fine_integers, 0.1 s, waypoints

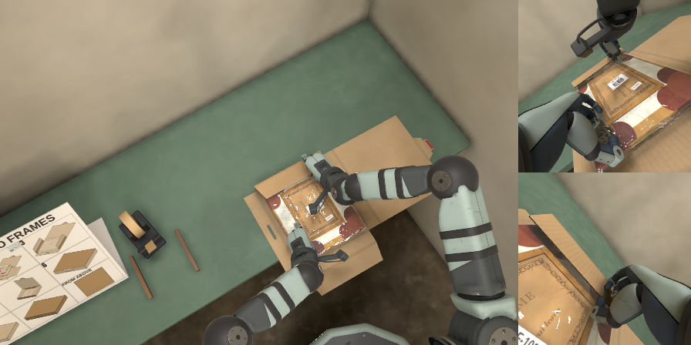R 600 -258 811, 20 -4 -98, 97 -16 20, 6, tips 14 28 88, 15 55 88, 5 37 57, -8 35 50. L 456 -127 806, -7 -30 -95, -99 16 2, 29, tips 12 -11 90, 13 -69 91, 6 -36 62, -8 -34 55. Base. Camera 263 91 2099, 31 -17 -93, -62 -78 -6
59981,-25850,81088,22746,19204,1925,554,1442,2766,8839,1500,5477,8790,548,3683,5691,-834,3472,5043,45583,-12698,80643,18728,-21834,2755,2863,1244,-1115,9039,1287,-6853,9093,567,-3622,6204,-837,-3361,5503,0,0,0

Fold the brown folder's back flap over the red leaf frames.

61693,-26197,80405,23328,19691,987,8,1570,3851,8479,1519,4883,8748,548,3682,5621,-835,3473,5033,45657,-12579,79793,18690,-21739,2458,3435,1166,-1092,9027,1012,-8156,9392,567,-3692,6151,-837,-3392,5448,11,4,8
